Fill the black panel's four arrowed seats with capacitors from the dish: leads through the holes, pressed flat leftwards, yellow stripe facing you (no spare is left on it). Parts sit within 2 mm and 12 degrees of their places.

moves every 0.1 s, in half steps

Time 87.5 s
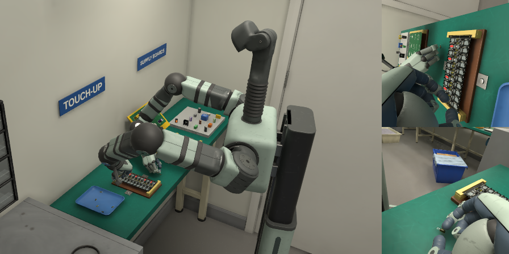C530 R494762606559581497495500400004t515527590i515552591m505537562r492534555e505672631 L456745569468591525429494430004t514473590i515448592m506464562r492466555e486655496

R497500492
hold
hold
hold
R506498501
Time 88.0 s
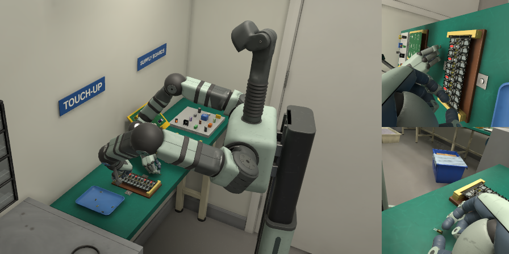C530 R493762605559580497495500400004t515527590i515552591m505537562r492534555e504673630 L456745569468591525429494430004t514473590i515448592m506464562r492466555e486655496

R508496502
R509496503
R509498503
R507498503
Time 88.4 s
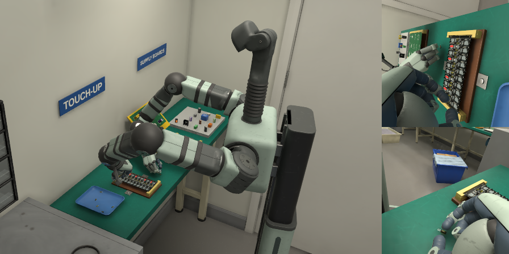C530 R495762606559581497495500400004t515527590i515552591m505537562r492534555e505672630 L456745569468591525429494430004t514473590i515448592m506464562r492466555e486655496

R504498502
R502498503
R502498503
R502498503
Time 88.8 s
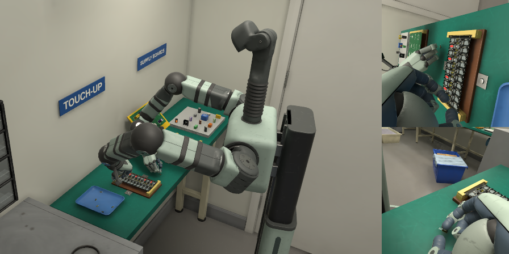C530 R495761607559581497495500400004t515527590i515552591m505537562r492534555e505672631 L456745569468591525429494430004t514473590i515448592m506464562r492466555e486655496

R502500503
R502500503
R504498502
hold
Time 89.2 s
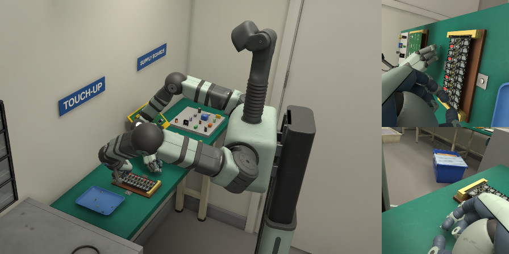C530 R495761608559580497495500400004t515527590i515552591m505537562r492534555e505672631 L456745569468591525429494430004t514473590i515448592m506464562r492466555e486655496

hold
R499500496
R497500492
R497500492
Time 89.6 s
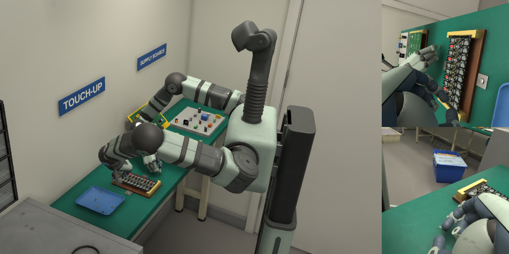C530 R494762607559581497495500400004t515527590i515552591m505537562r492534555e505672631 L456745569468591525429494430004t514473590i515448592m506464562r492466555e486655496

R497500492
R499500491
R499500491
hold
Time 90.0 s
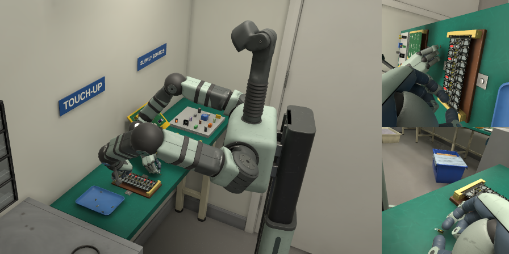C530 R493762606559580497495500400004t515527590i515552591m505537562r492534555e504673631 L456745569468591525429494430004t514473590i515448592m506464562r492466555e486655496

hold
hold
R506498501
R509496503
R509496503
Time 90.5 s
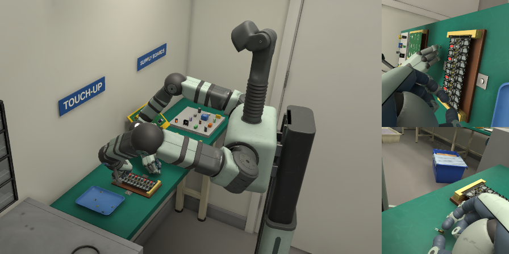C530 R494762606559581497495500400004t515527590i515552591m505537562r492534555e505672630 L456745569468591525429494430004t514473590i515448592m506464562r492466555e486655496

R509498503
R505498504
R502498503
R502498503
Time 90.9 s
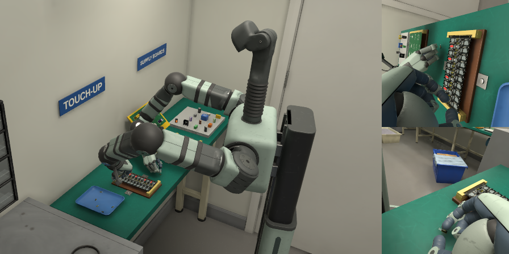C530 R495761607559581497495500400004t515527590i515552591m505537562r492534555e505672631 L456745569468591525429494430004t514473590i515448592m506464562r492466555e486655496

R504500502
R504498502
R502498503
R502498503
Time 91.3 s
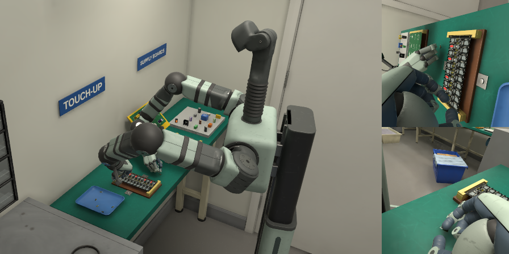C530 R495761608559581497495500400004t515527590i515552591m505537562r492534555e505672631 L456745569468591525429494430004t514473590i515448592m506464562r492466555e486655496

R504500502
hold
hold
R501498497
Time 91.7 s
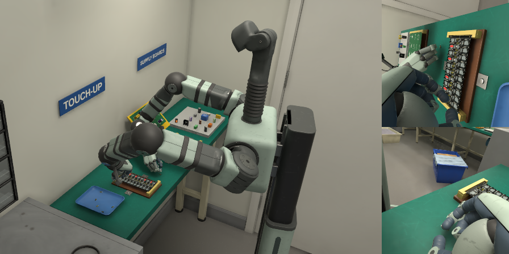C530 R495762608559581497495500400004t515527590i515552591m505537562r492534555e505672631 L456745569468591525429494430004t514473590i515448592m506464562r492466555e486655496

R498498494
R498500494
R500500493
R500500493
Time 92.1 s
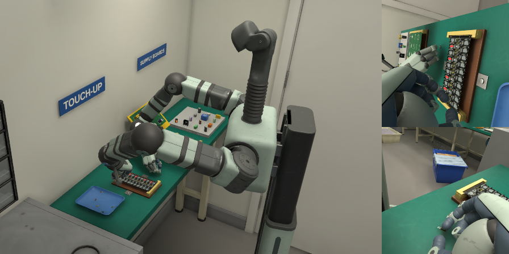C530 R494762607559581497495500400004t515527590i515552591m505537562r492534555e505672631 L456745569468591525429494430004t514473590i515448592m506464562r492466555e486655496

R500500493
R498500494
R498498494
hold
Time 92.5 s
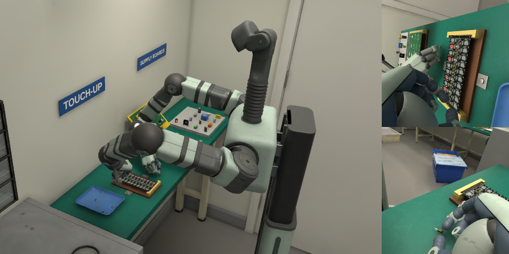C530 R493762606559580497495500400004t515527590i515552591m505537562r492534555e504673631 L456745569468591525429494430004t514473590i515448592m506464562r492466555e486655496

hold
hold
R506498501
R508498502
R509498503
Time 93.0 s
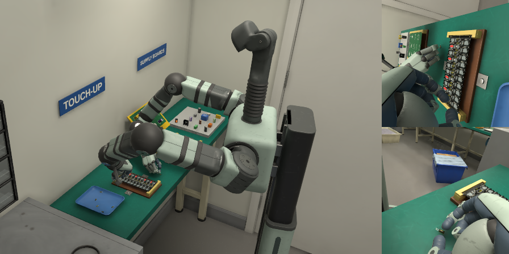C530 R494762606559581497495500400004t515527590i515552591m505537562r492534555e505672630 L456745569468591525429494430004t514473590i515448592m506464562r492466555e486655496

R509498503
R506498506
hold
R502498503
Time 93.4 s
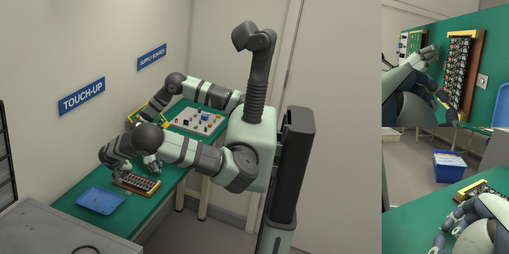C530 R495761607559581497495500400004t515527590i515552591m505537562r492534555e505672631 L456745569468591525429494430004t514473590i515448592m506464562r492466555e486655496

R502498503
hold
R504500502
R504500502
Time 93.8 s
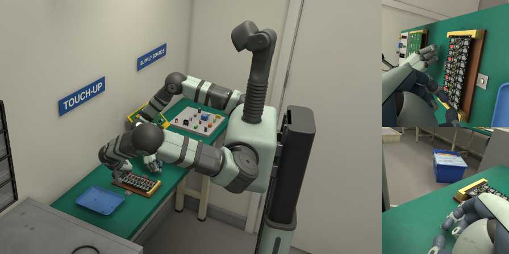C530 R495762608559581497495500400004t515527590i515552591m505537562r492534555e505672631 L456745569468591525429494430004t514473590i515448592m506464562r492466555e486655496

R502498503
hold
hold
R502500496
R500500493
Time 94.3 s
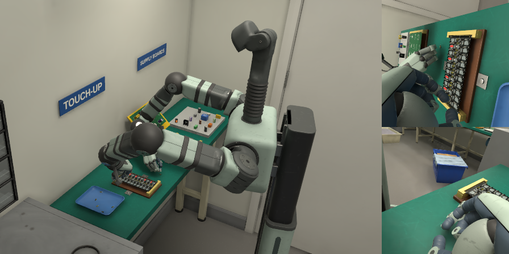C530 R495762608559581497495500400004t515527590i515552591m505537562r492534555e505672631 L456745569468591525429494430004t514473590i515448592m506464562r492466555e486655496

R499500491
R500500493
R498500494
R498498494
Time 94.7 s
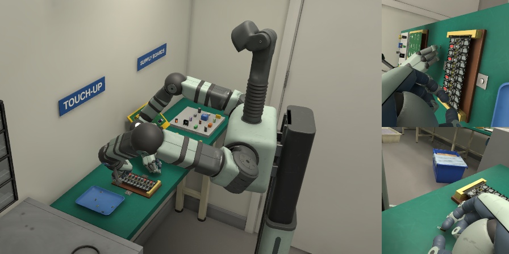C530 R494762607559581497495500400004t515527590i515552591m505537562r492534555e505673631 L456745569468591525429494430004t514473590i515448592m506464562r492466555e486655496

R500498493
R500500493
hold
hold
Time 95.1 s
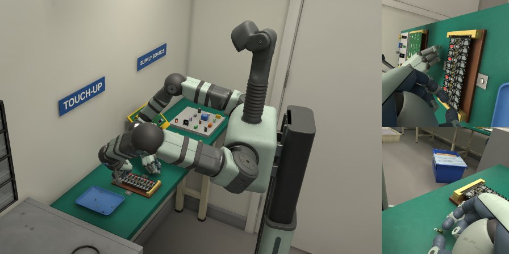C530 R493762606559580497495500400004t515527590i515552591m505537562r492534555e504673631 L456745569468591525429494430004t514473590i515448592m506464562r492466555e486655496

R502498499
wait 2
R506498501
R508498504
R511496505
